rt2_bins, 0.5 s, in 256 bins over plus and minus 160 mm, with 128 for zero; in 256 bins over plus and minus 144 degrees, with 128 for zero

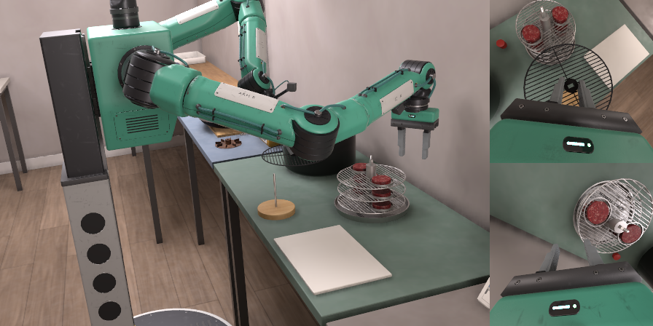R 728 -331 181, -1 0 -100, -64 77 1, 50. L 451 -177 196, 38 -41 -83, -74 -67 -1, 27. Base. Camera -40 -1515 677, 23 91 -34, 96 -28 -8

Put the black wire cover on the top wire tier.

0 142 56 127 128 128 111 139 228 93 132 128 128 138 255 128 128 128
